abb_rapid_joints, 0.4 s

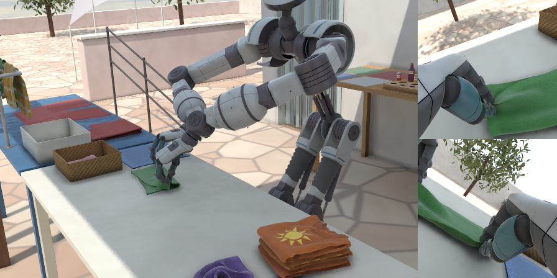R joints 86 45 -94 116 -14 -72 97, 743 -104 37, 55 0 -83, 83 -1 55, 0, tips 21 45 154, 30 65 156, 5 63 154. L joints 116 43 -114 96 51 -36 83, 823 121 52, 0 -29 -96, -100 1 0, 0, tips 22 -44 153, 30 -65 155, 7 -62 153. Torso joints 452. Base. Camera 1583 1714 747, -49 -82 -30, -85 53 -5
T_ROB_R: MoveAbsJ [86.1,45.4,-93.8,115.7,-13.7,-71.7,97.5], vmax, fine, tool0;
T_ROB_R: g_MoveTo 0.0;
T_ROB_R: Set_thumb [20.7,44.6,153.9];
T_ROB_R: Set_index [29.8,64.8,155.5];
T_ROB_R: Set_middle [5.1,63.1,154.0];
T_ROB_L: MoveAbsJ [116.0,42.7,-114.4,96.2,50.9,-35.8,83.2], vmax, fine, tool0;
T_ROB_L: g_MoveTo 0.0;
T_ROB_L: Set_thumb [21.7,-44.4,153.5];
T_ROB_L: Set_index [29.5,-65.2,155.4];
T_ROB_L: Set_middle [6.5,-62.1,152.7];
Set_torso [452.4];
Set_base [0.0,0.0,0.0];

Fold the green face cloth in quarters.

T_ROB_R: MoveAbsJ [86.2,45.4,-93.8,115.9,-13.6,-71.7,97.4], vmax, fine, tool0;
T_ROB_R: Set_thumb [26.3,83.6,136.3];
T_ROB_R: Set_index [28.5,37.1,142.2];
T_ROB_R: Set_middle [7.0,52.7,148.1];
T_ROB_L: MoveAbsJ [121.6,40.0,-116.1,95.9,62.0,-42.0,76.2], vmax, fine, tool0;
T_ROB_L: Set_thumb [25.7,-81.9,136.4];
T_ROB_L: Set_index [28.5,-38.9,143.1];
T_ROB_L: Set_middle [6.6,-54.5,148.4];
Set_torso [451.0];
Set_base [-0.1,-0.1,0.0];
